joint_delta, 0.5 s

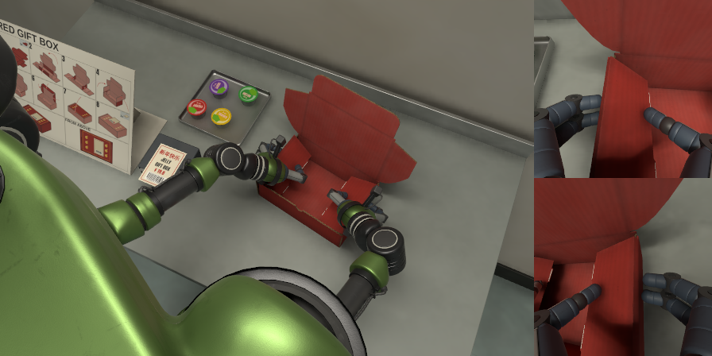R joints 1 -2 82 65 -65 46, 561 -103 59, 61 26 -75, 16 -97 -21, 50, tips 0 -36 133, 12 32 130, -12 30 130. L joints -9 -7 85 52 -42 54, 560 104 45, 71 3 -70, 2 -100 -2, 49, tips 0 34 129, 12 -32 131, -12 -32 131. Torso joints 762. Base. Camera 59 -251 1147, 34 30 -89, 62 -79 -2

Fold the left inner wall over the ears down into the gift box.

R558561424558341479493t500504499i500497499m500497499 L500499500500501499499t500499500i500500500m500500500 B500500500
